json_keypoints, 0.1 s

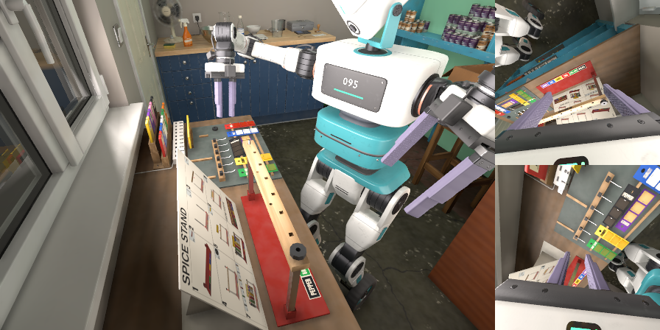R 381 -317 255, 23 23 -95, -97 10 -21, 38. L 390 292 345, 30 -29 -91, 70 71 0, 128. Base. Camera 826 418 664, -47 -65 -60, -80 60 -3
{"right": {"points": [353.6, -344.4, 368.4, 409.6, -319.9, 261.2, 353.3, -314.1, 248.7]}, "left": {"points": [353.7, 327.3, 453.7, 442.0, 344.9, 345.3, 338.4, 239.2, 344.7]}, "base": [0.0, 0.0, 0.000]}

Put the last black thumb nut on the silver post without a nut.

{"right": {"points": [336.3, -397.9, 346.4, 387.0, -385.3, 234.5, 332.9, -366.1, 227.1]}, "left": {"points": [353.7, 327.3, 453.6, 442.1, 345.1, 345.2, 338.5, 239.4, 344.4]}, "base": [-0.2, 0.0, 0.000]}
